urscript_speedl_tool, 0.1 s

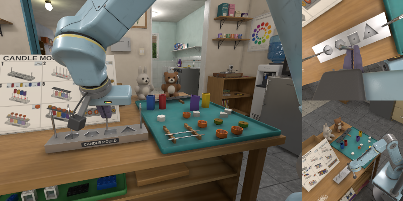R -127 137 384, -1 85 53, 100 0 2, 3. Base. Camera 232, 0 25 97, 100 1 0

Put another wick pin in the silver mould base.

speedl(in_tool([0.011, -0.118, 0.040, 0.37, 0.48, -0.40]), a=5)
rq_move(255)
set_base([0.000, 0.000, 0.00])
